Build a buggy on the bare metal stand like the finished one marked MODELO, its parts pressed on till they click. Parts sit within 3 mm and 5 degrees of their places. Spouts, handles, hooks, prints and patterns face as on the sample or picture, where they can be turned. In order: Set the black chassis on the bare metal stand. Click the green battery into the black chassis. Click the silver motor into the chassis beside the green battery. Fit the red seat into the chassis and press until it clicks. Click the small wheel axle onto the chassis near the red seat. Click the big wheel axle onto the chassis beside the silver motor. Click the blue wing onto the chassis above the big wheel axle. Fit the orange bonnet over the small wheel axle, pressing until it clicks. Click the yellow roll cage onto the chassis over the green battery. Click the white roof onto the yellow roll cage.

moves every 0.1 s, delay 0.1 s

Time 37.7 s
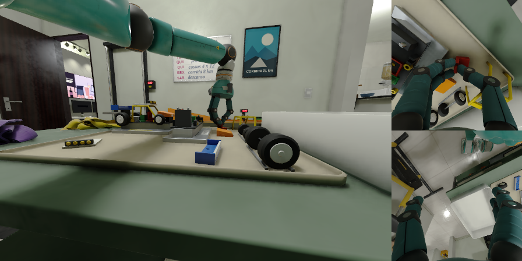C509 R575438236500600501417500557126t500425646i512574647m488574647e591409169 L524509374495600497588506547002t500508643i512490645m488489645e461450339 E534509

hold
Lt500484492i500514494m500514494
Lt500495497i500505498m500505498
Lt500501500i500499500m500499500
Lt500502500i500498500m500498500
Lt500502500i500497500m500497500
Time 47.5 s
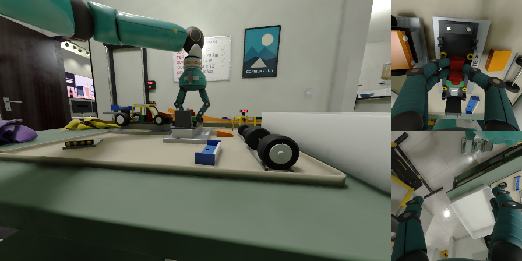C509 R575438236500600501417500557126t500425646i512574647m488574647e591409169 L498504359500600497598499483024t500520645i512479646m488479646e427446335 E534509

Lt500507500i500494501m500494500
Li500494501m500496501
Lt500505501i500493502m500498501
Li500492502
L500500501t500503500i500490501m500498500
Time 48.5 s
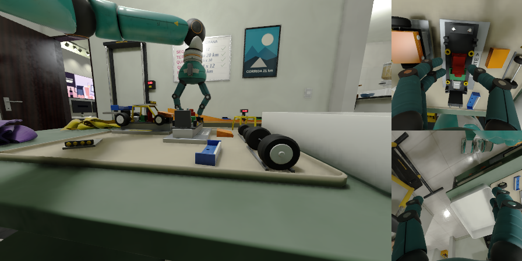C509 R575438236500600501417500557126t500425646i512574647m488574647e591409168 L494494360492600500598508483043t500530645i512468647m488472646e429443334 E534509

L487483503504500511500
L490503502502500509500
L494521502501500505500e501503501
L497524501i500501500
L499517500
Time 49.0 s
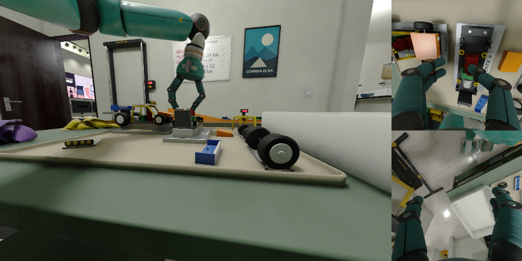C509 R575438236500600501418500557126t500425646i512574647m488574647e591409169 L490497361481598503597519483041t500530645i512471647m488472646e431443335 E534509

L500512500
L500511500
L500511500500500501500
L499513500t500503501
L497515501
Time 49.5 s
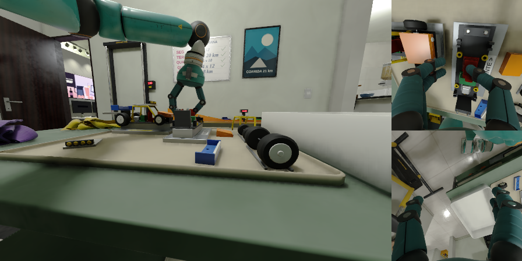C509 R575438236500600501417500557126t500425646i512574647m488574647e591409169 L491500361483598504597518483036t500525643i512471647m488472646e431444335 E534509

L496516501t500507503
Lt500509504
Lt500511505
Lt500512505
Lt500513505
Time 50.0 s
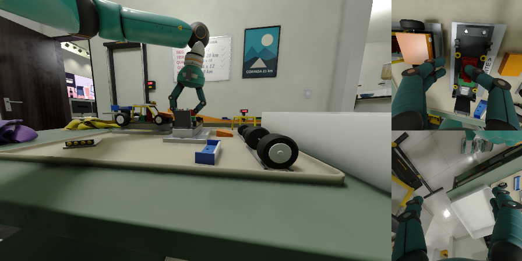C509 R575438236500600501417500557126t500425646i512574647m488574647e591409169 L492501361484599504597517483036t500524643i512471647m488472646e430444335 E534509

L495513501t500514505
L496505501t500515505
L497494501t500519504i500497500m500496500
L501476500500502502500t500528501i500488500m500488500
L506461498500505501500t500532497i500480500m500480500
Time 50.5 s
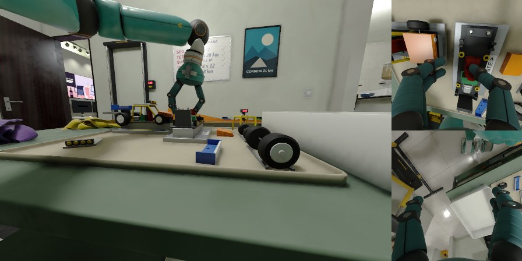C509 R575437236500600501418500557126t500425646i512574647m488574647e591409168 L491496361482598503597518482057t500542648i512469647m488468647e431443335 E534509

L513465494500512500500t500521497i500474500m500474500e511486498
L520479491499519499500t500510499i500479500m500479500e512489499
L524494490499523498500t500501500i500487499
L526504490499525497500t500498500
L527508490498526497500
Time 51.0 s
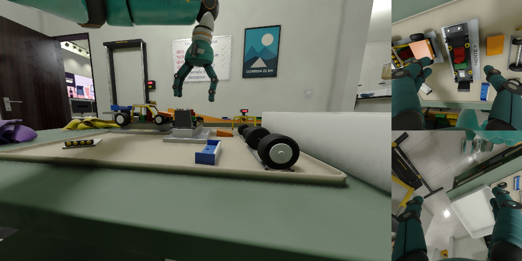C509 R575438236501600501417500557126t500425646i512574647m488574647e591409169 L501487357487599508585515450102t500561645i512442647m488442647e437439335 E534509

L526508490497525497500t500499500
L526508490497525498500
L526508490498525498500
L526508490498525497500
L526508490497525498500e516502502
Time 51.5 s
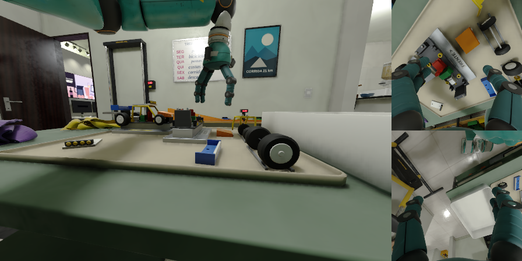C509 R575438236500600501418500557126t500425646i512574647m488574647e591409169 L516491351495600508553509416102t500560645i512441646m488442647e445442337 E534509

L526507490497525499500
L526507490497525499500
L526508490496525499500
L526508491496524499500
L524507491497523499500
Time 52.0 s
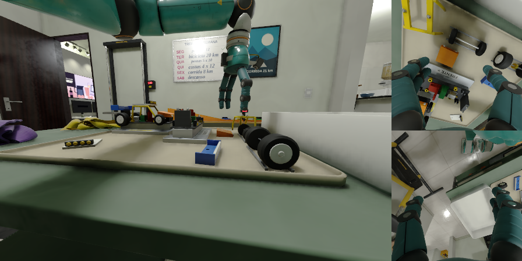C509 R575438236501600501417500557126t500425646i512574647m488574647e591409169 L530495346499600503509503400102t500560645i512441646m488442647e456444338 E534509

L521506492498520500500
L516505494498515500500
L510503497499509500500
L504501499499505500500
hold
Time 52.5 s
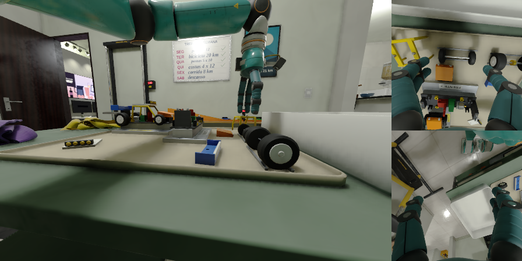C509 R575438236501600501418500557126t500425646i512574647m488574647e591409169 L538497343500600500484500401102t500560645i512441646m488442647e464447338 E534509

hold
L500500500
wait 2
L500509500
L499519500
L499526500e496507502
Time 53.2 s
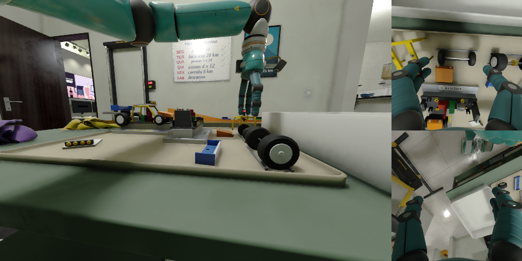C509 R575438236500600501417500557126t500425646i512574647m488574647e591409169 L537501343500600500484500401102t500560645i512441646m488442647e463448338 E534509

L499526500e497507502
L499520499
L500514500
L500508500
hold
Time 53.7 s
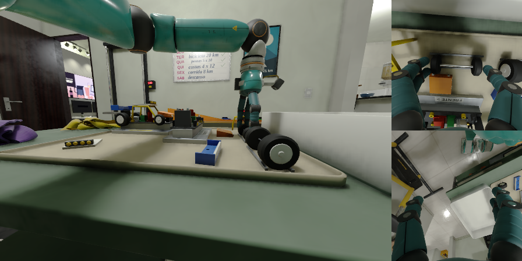C509 R575438236500600501417500557126t500425646i512574647m488574647e591409168 L537510343500600500484499401102t500560645i512441646m488442647e463452339 E534509

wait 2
Lt500495500i500506500m500504500
hold
Lt500495500m500505500
Li500506500m500505500
Lt500503500i500501500m500505500
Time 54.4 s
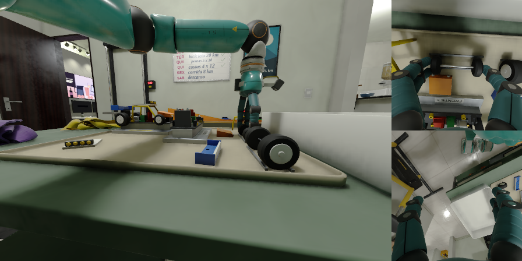C509 R575438236500600501418500557126t500425646i512574647m488574647e591409169 L537510343500600500484500401093t500556645i512447646m488446647e463452339 E534509

Lt500497501i500504501m500503501
Lt500483501i500513501m500511501
Lt500469499i500523500m500520500
L500495500t500466497i500526499m500524499
L500486500t500465496i500528498m500526498
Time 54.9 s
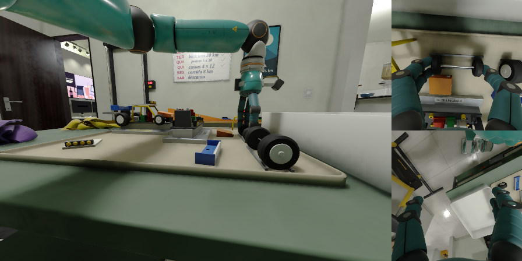C509 R575438236500600501417500557126t500425646i512574647m488574647e591409169 L537510343500600499484499401089t500554646i512448647m488448647e463451339 E534509

L498473502501496499500
L493461505501491500500
L486464510500484500500
L478478516500475500500
L473491520500468500500
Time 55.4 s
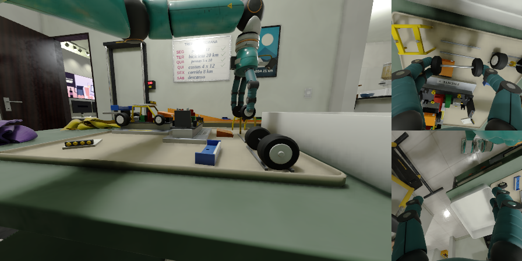C509 R575438236500600501418500557126t500425646i512574647m488574647e591409169 L530494348500600500514500401089t500554646i512448647m488448647e457445338 E534509

L471497521500466500500
L471499520500466500500e475497499
L471500520500467500500e476496498
L471499521500466500500e478498498
L471500521500466500500e477499497
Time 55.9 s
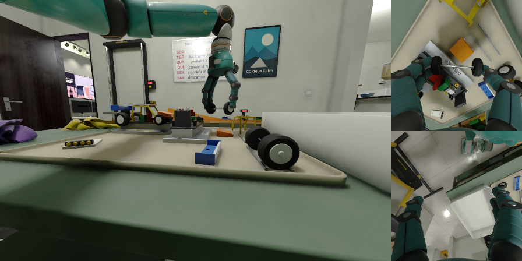C509 R575438236500600501417500557126t500425646i512574647m488574647e591409169 L516493358501600500566500425089t500554646i512448647m488448647e444443337 E534509

L471500521501466501500
L471499521501467501500
L473500519500469500500
L477501516500473500500
L484505511500481500500
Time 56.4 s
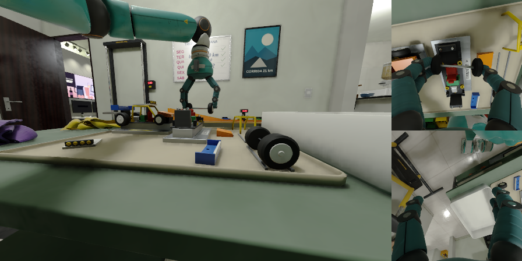C509 R575438236500600501417500557126t500425646i512574647m488574647e591409168 L500493370500600500597500478089t500554646i512448647m488448647e435444336 E534509

L492510506500490500500
L497510502
hold
hold
hold
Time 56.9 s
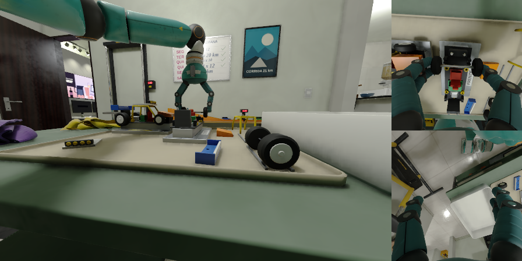C509 R575438236500600501418500557126t500425646i512574647m488574647e591409169 L499496370500600500599500483089t500554646i512448647m488448647e433445336 E534509

L500500500
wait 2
L500503501
L500506501500501499500
L500509501
L500511500
L501511500
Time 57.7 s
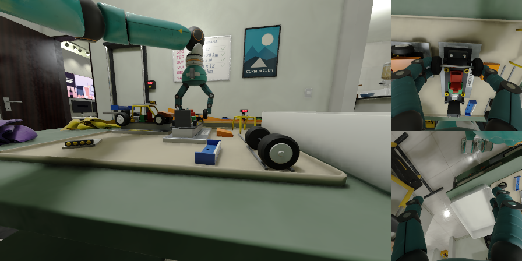C509 R575438236500600501418500557126t500425646i512574647m488574647e591409169 L499499371501600500598499482089t500554646i512448647m488448647e432446336 E534509

L500509500
L500508500
L500509500
L500510500
L500513500
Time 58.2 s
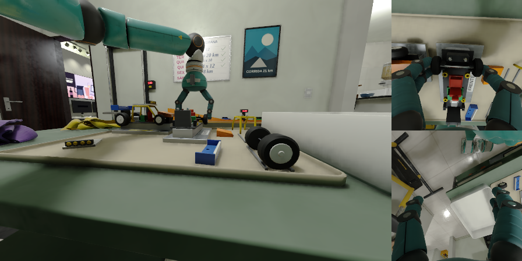C509 R575438236501600501417500557126t500425646i512574647m488574647e591409169 L499503371502600500598498482089t500554646i512448647m488448647e432448337 E534509

L500516500
L500518500
hold
hold
L499513500
L499509500t500476499i500522500m500521500e501499500
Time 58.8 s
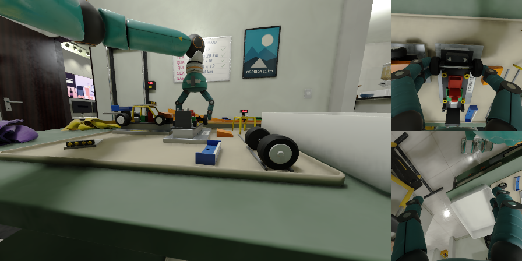C509 R575438236500600501417500557126t500425646i512574647m488574647e591409169 L500503371502600501598498482089t500552645i512447646m488447646e432448337 E534509

L499507500t500492501i500507501m500507501
L499505500t500501500i500499500m500499500
L499504500t500502500i500498500m500498500
Lt500502500i500497500m500497500
Lt500503500i500496500m500496500
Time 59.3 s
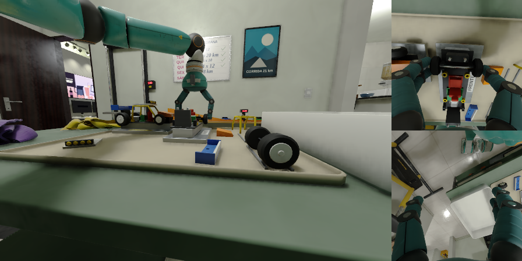C509 R575438236500600501417500557126t500425646i512574647m488574647e591409169 L499504371501600500598499482094t500556645i512445646m488445646e432447336 E534509

Lt500510500i500491500m500491500
Lt500508500i500494500m500494500
Lt500505500
hold
Lt500499500
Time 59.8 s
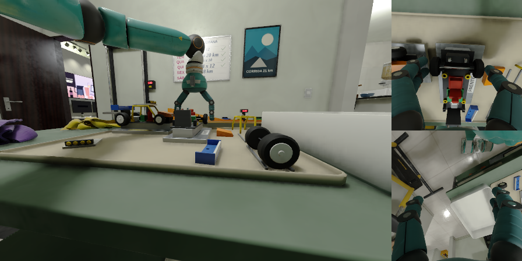C509 R575438236501600501417500557126t500425646i512574647m488574647e591409169 L499504371501600500598499482108t500563645i512438647m488438646e432447336 E534509

hold
L500498500t500502500i500498500m500498500
L501490500t500502500
L502480498500502500500t500504500i500496500m500496500
L505470489500507500500t500508500i500492500m500492500
L510466479500514500500
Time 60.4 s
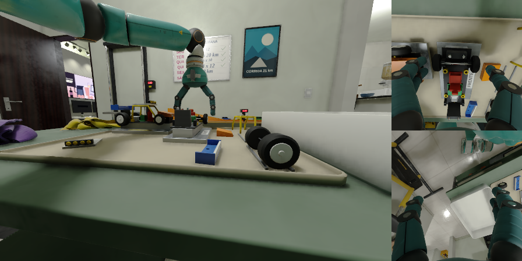C509 R575438236500600501417500557126t500425646i512574647m488574647e591409169 L500496369501600500597499478117t500568645i512434647m488433646e433445336 E534509

L516477469500521500500i500495500
L519493461500526500500
L520501459499528501500e507495500
L521503458499529501500
L521503458500528500500
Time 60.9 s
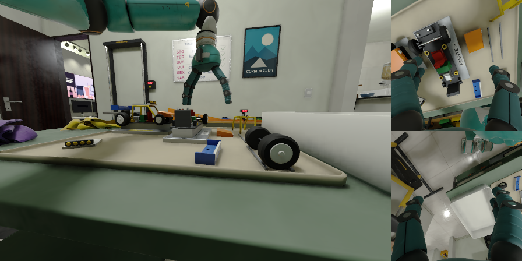C509 R575438236501600501417500556126t500425646i512574647m488574647e591409168 L510491349500600500577500436126t500573645i512428646m488428646e437441336 E534509

L521503457500528500500
L520502458499529500500
L521502458499529500500e521496501
L521503458499528500500
L520503458500528500500
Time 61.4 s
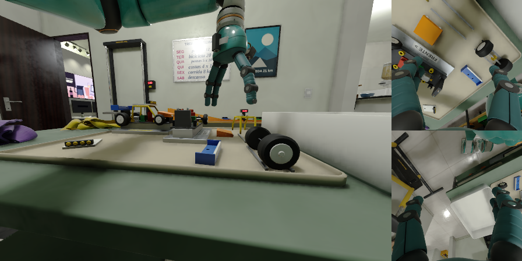C509 R575438236500600501418500557126t500425646i512574647m488574647e591409169 L522492323500600500528500404126t500573645i512428646m488429646e447440337 E534509

L520503458500528500500
L520504460500527500500
L517508466499523500500
L513514474499518500500e521503499
L507517485500510500500
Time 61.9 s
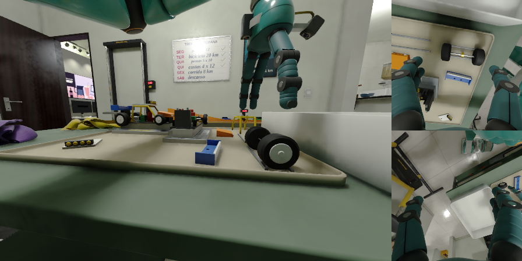C509 R575438236501600501417500557126t500425646i512574647m488574647e591409169 L530496306500600500488500401126t500573645i512428646m488429646e462441336 E534509

L502515495
L500510499
hold
hold
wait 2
L499506500500501500500
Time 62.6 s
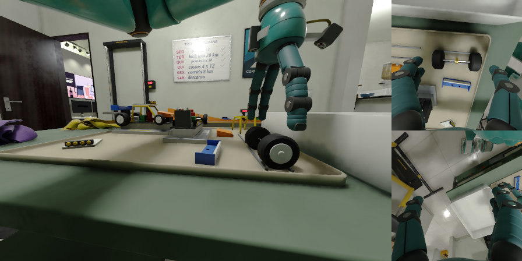C509 R575438236500600501418500557126t500425646i512574647m488574647e591409169 L531500305500600500485500401126t500573645i512428646m488429646e463443337 E534509

L498512500
L498516500
L499517500t500495500i500505500m500505500
L500514500t500492502i500506502m500507502
L500510500t500497500i500503500m500503500
